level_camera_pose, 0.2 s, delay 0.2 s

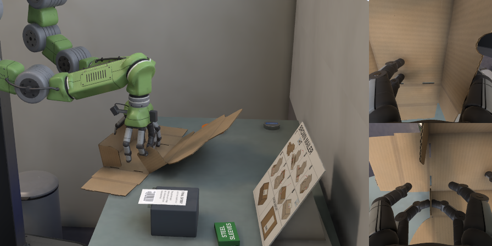R -126 673 1540, 1 100 0, 32 0 95, 74, tips 18 -45 147, 18 44 146, -18 7 138, -18 -7 138. L -153 717 1734, -8 100 3, -95 -9 29, 110, tips 18 65 147, 18 -61 146, -18 -66 147, -18 65 146. Base. Camera 1519, 0 35 94, 100 0 0
R469668635501600500532500595074t500500500i500500500m500500500r500500500 L462679683492600503405491529110t500500500i500500500m500500500r500500500 B500500500

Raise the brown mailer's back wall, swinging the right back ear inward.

R460673638500600500532500595074m500488493r500512493 L463682684489599504405488530109t500499500i500500501m500499500r500499500
